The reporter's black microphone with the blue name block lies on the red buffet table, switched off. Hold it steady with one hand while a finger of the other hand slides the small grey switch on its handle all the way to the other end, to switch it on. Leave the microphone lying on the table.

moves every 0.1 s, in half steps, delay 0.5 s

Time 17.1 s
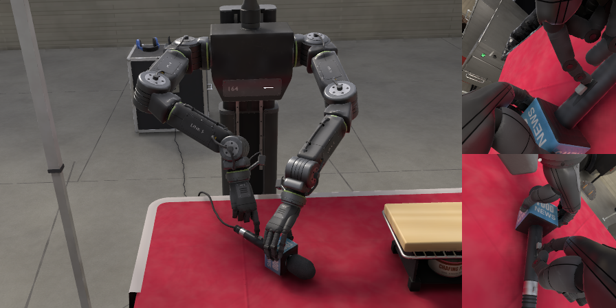C526 R503691532495599516526517405000t528565579i524591602m504533554r492532549l482531546e440617586 L523695507512598487575500566061t513497605i517423606m503423605r489423602l477422591e573627587

R497490508
R494480511i502506498
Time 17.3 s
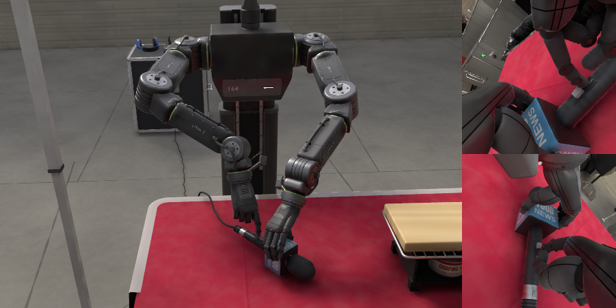C526 R504691532495599516526517405000t528565579i524591602m504533554r492532549l482531546e441617586 L523695507512598487575500566061t513497605i517423606m503423605r489423602l477422591e573627587

R492474512
R493480509i500501499 L500498504
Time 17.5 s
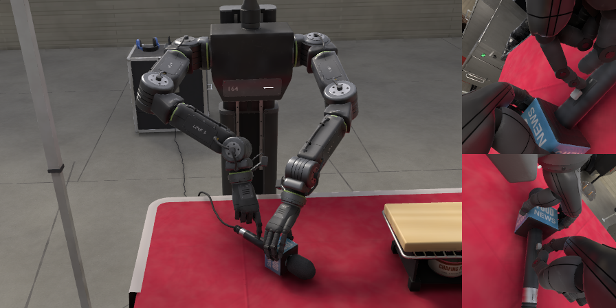C526 R504691531495599516526517405000t528565579i523589603m504533554r492532549l482531546e441617586 L523695507512598487575500567061t513496605i517423606m503423605r489423602l477422591e573627587

Ri499498500
hold
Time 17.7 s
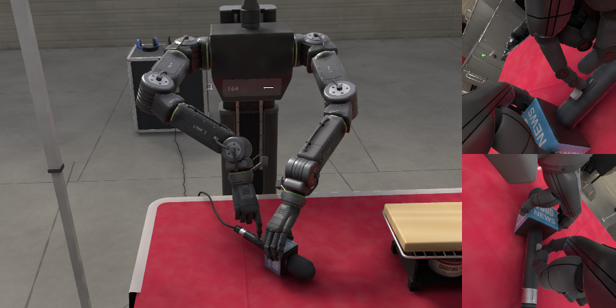C526 R504691531495599516526517405000t528565579i523590603m504533554r492532549l482531546e441617586 L523695507512598487575500567061t513497605i517423606m503423605r489423602l477422591e572628587

hold
R496490506 Lt500482499i500509500m500504500r500504500l499501500
